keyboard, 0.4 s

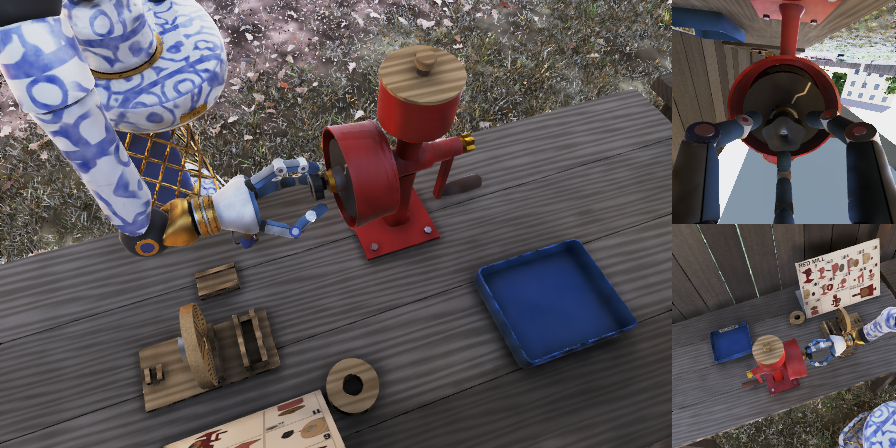R -41 564 431, 94 1 33, -30 -43 86, 57, tips 0 -37 146, 32 18 146, -32 18 147. Base. Camera 734, 0 84 54, 100 1 0

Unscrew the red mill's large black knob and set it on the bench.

> r1 i30 j10 x9 thumb 0 4 0 index -4 -2 0 middle 4 -2 0
